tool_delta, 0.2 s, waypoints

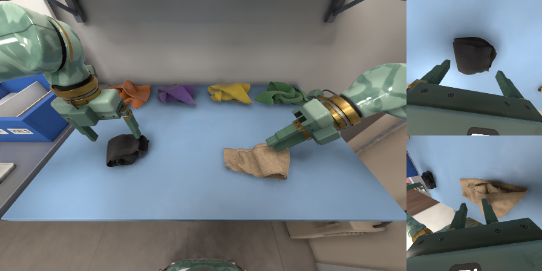R 190 287 211, -66 75 -5, 75 66 7, 35. L -237 277 235, 1 100 0, 100 -1 8, 105. Base. Head 0 50. Camera 1167, 0 77 64, 100 0 0

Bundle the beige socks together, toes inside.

R501503495487501501514 L500500500 B500500500
